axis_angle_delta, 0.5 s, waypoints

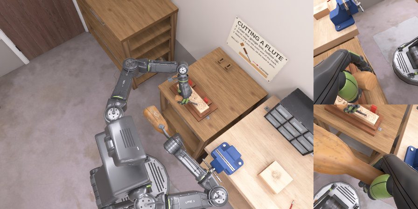R 271 47 1036, -38 16 -91, 91 26 -33, 0, tips 13 49 119, 20 42 122, 6 35 118, -11 44 118, -27 46 108. L 441 284 992, -32 6 -95, -23 96 14, 21, tips -13 -31 118, 25 -62 124, 10 -72 127, -10 -43 56, -22 -41 51. Base. Camera 107 -254 2278, 14 39 -91, 93 -37 -2

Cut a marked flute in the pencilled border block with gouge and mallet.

right position: 0.0 0.0 0.2; rotation: 0.99 0.16 0.00 1.3; thumb: 1.0 2.9 -1.7; index: -0.4 -2.9 -2.2; middle: 0.0 0.0 -0.1; ring: 0.0 0.0 0.0; little: 0.0 0.0 0.0
left position: 1.0 -1.5 0.5; rotation: -0.11 -0.71 0.70 3.3; gripper: 1.0; thumb: 2.2 -2.3 -0.4; index: -0.2 0.7 -0.2; middle: -0.4 1.9 -0.7; ring: 0.0 0.0 0.0; little: 0.0 0.0 0.0
base: 0.0 0.0 0.0
